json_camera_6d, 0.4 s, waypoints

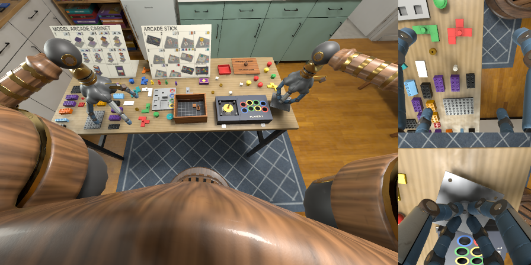R 496 -197 781, 0 41 91, -69 66 -29, 16, tips 0 -16 178, 19 2 179, -1 20 179, -20 -2 179. L -410 -123 662, 0 41 91, 69 65 -30, 195, tips 0 110 179, 110 0 179, 0 -110 179, -110 0 179. Base. Camera 1521, 0 -41 -91
{"right": {"position": [0.496, -0.197, 0.781], "rotation": [0.724, 0.629, -0.283, -0.690, 0.662, -0.294], "gripper": 0.016, "thumb": [0.000, -0.016, 0.178], "index": [0.019, 0.002, 0.179], "middle": [-0.001, 0.020, 0.179], "ring": [-0.020, -0.002, 0.179]}, "left": {"position": [-0.410, -0.123, 0.662], "rotation": [0.719, -0.634, 0.285, 0.695, 0.655, -0.298], "gripper": 0.195, "thumb": [0.000, 0.110, 0.179], "index": [0.110, 0.000, 0.179], "middle": [0.000, -0.110, 0.179], "ring": [-0.110, 0.000, 0.179]}, "base": [0.000, 0.000, 0.000]}

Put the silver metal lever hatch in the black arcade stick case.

{"right": {"position": [0.340, -0.198, 0.740], "rotation": [0.784, 0.564, -0.259, -0.621, 0.714, -0.323], "gripper": 0.001, "thumb": [0.000, -0.009, 0.174], "index": [0.006, 0.000, 0.172], "middle": [0.000, 0.007, 0.172], "ring": [-0.007, 0.000, 0.172]}, "left": {"position": [-0.411, -0.123, 0.662], "rotation": [0.719, -0.635, 0.283, 0.695, 0.655, -0.298], "gripper": 0.195, "thumb": [0.000, 0.110, 0.179], "index": [0.110, 0.000, 0.179], "middle": [0.000, -0.110, 0.179], "ring": [-0.110, 0.000, 0.179]}, "base": [0.000, 0.000, 0.000]}
